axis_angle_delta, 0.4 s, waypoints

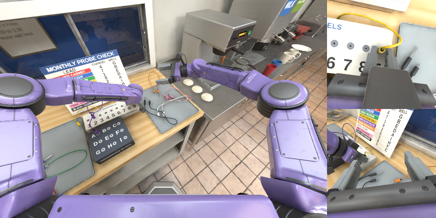R 669 20 221, 19 93 -31, 97 -14 19, 94. L 615 203 63, 51 32 -80, 53 -85 0, 21. Base. Head 0 52. Camera 126 0 596, 62 0 -78, 0 -100 0

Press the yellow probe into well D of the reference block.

right position: 0.0 0.0 0.0
left position: -0.3 -0.2 0.4; rotation: -0.52 0.39 -0.76 0.2; gripper: 2.0
base: 0.0 0.0 0.0
head: 0.0 -0.1
